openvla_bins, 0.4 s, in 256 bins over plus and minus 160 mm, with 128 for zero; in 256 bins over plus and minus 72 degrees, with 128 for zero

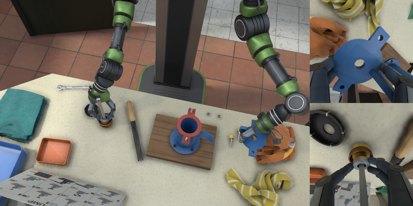R -225 60 1339, 9 81 58, 98 -17 8, 31, tips 0 -26 145, 12 23 146, -12 21 145. L 379 137 1189, -19 53 83, -92 19 -34, 66, tips 0 43 143, 12 -41 145, -12 -39 145. Camera 1277, 1 -46 -89

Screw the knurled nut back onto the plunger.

130 130 127 127 164 199 32 128 128 128 128 128 128 128 129 129 129 128 128 128 128 128 104 128 128 128 128 128 128 128 128 128
